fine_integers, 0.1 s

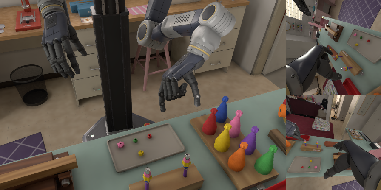R 389 -155 330, 21 36 -91, 96 -25 12, 96, tips 15 -12 123, 21 106 124, 4 106 125, -13 107 122, -28 104 102. L 542 90 246, 48 2 -88, 10 99 7, 55, tips 15 1 125, 15 -94 125, 7 -44 74, -10 -40 66, -21 -39 59. Base. Camera 984 -130 684, -74 20 -64, 25 97 0
38869,-15480,32968,-22903,-18219,-5923,9600,1492,-1204,12306,2112,10564,12424,393,10632,12533,-1256,10667,12163,-2816,10435,10223,54230,9015,24617,1577,26398,634,5463,1493,77,12462,1507,-9379,12519,652,-4394,7448,-1006,-4030,6590,-2146,-3873,5948,0,0,0

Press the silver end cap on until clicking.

38846,-15458,32969,-22911,-18224,-5939,9600,1492,-1200,12307,2112,10562,12425,393,10631,12533,-1256,10666,12164,-2816,10434,10224,51900,9640,25495,1571,26157,391,5413,1499,67,12465,1512,-9399,12517,650,-4394,7453,-1013,-4034,6518,-2065,-3892,5951,0,2,0
